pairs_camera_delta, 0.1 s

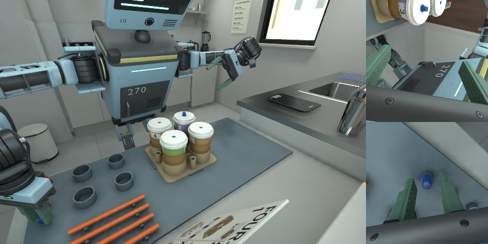R -359 239 411, 0 88 48, -99 -6 11, 32. L 139 -191 710, -77 63 -5, -53 -69 -49, 97. Base. Camera 446, 1 -88 -48

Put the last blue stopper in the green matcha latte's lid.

R: position x=+0 y=+0 z=+0 rotation rx=-0.5 ry=+0.0 rz=+0.0 grip=-25 | L: position x=+0 y=+0 z=+0 grip=-1 | base forward=+0 left=+0 turn_left=+0.0
